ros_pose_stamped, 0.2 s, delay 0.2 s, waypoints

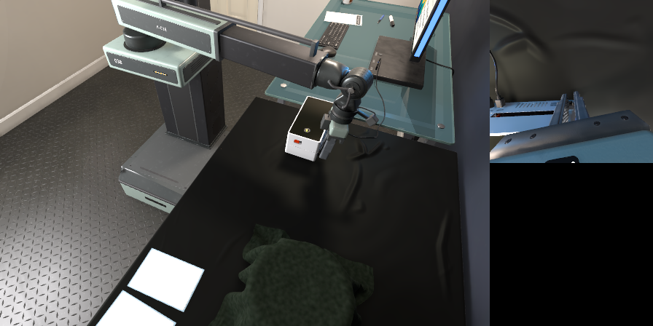R 189 771 27, 5 -10 -99, 98 21 3, 14. Camera 870 798 689, -60 -27 -75, -42 91 1
pose: {position: {x: 0.1888, y: 0.7713, z: 0.0270}, orientation: {x: 0.628, y: 0.777, z: -0.020, w: 0.051}}
gripper: {position: 0.0141}

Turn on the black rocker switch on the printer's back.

pose: {position: {x: 0.1887, y: 0.7874, z: 0.0268}, orientation: {x: 0.628, y: 0.776, z: -0.019, w: 0.050}}
